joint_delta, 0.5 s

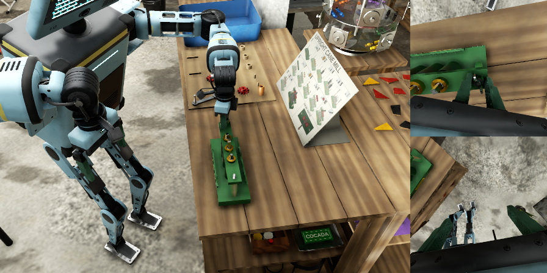R joints 0 136 33 110 132 -81 38, 408 -303 390, 0 0 -100, 0 -100 0, 110. L joints 103 39 -91 100 -96 86 -106, 495 182 137, 0 0 -100, -22 98 -1, 26. Torso joints 462. Base. Camera 901 -670 1012, -35 61 -71, 88 47 -4

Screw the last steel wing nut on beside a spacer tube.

R500500500501500500500500 L518505512509517520500508 B500500500
